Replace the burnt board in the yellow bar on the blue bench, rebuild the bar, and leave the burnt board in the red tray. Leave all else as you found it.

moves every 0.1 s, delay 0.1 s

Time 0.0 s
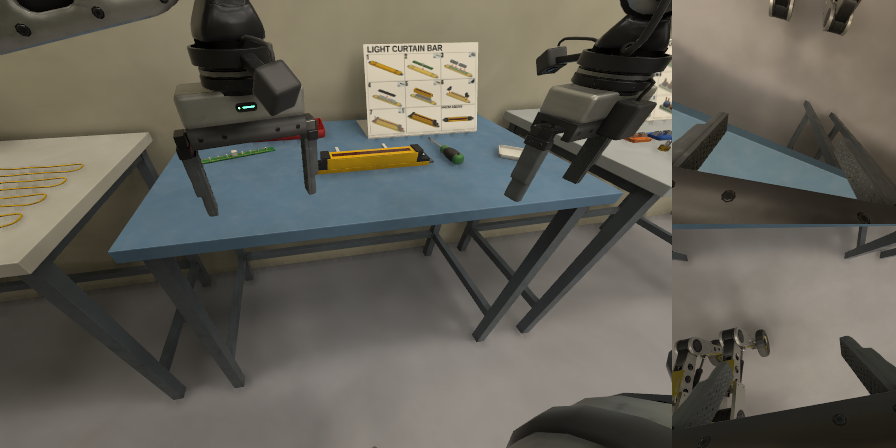C540 R573549328500600500593500537110e618525280 L477546318500600500407500463110e420506277 E478540

hold
R500498500e500498500 L500498500
R500492500e500492500 L500492500e500492500
R500485500e500484500 L500485500e500485500
R500479500e499483503 L500478500e501479500
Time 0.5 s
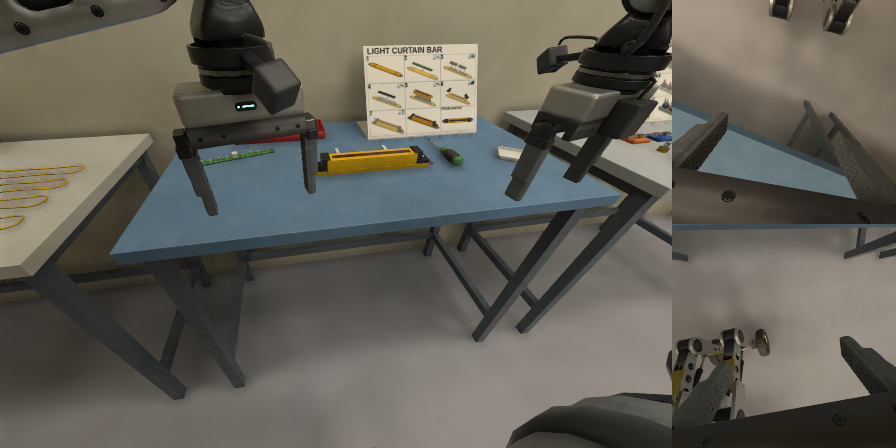C540 R573549328500600500593500537110e618525280 L477546318500600500407500463110e420506277 E478540

R500474500e499480503 L500474500e501477500
R500474500e500477501 L500475500e501477500
R500478500e500478499 L500479500e500478500
R500479500e500479500 L500479500e500479500
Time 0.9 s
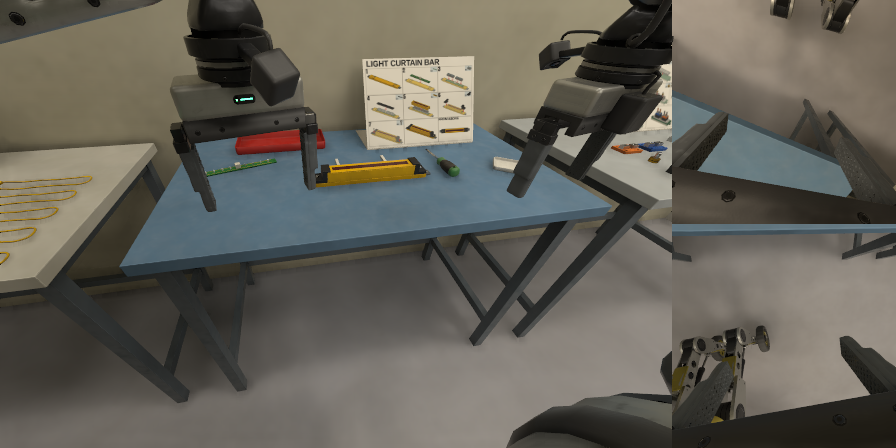C540 R573547328500600500593500537110e617527281 L477545318500600500407500463110e420507277 E478540

R499479500e500479500 L500479500e500479500
R500479500e500479500 L500480500e500479500
R500480500e500480500 L500480500e500480500
R500480501e500481500 L500480500e500480500
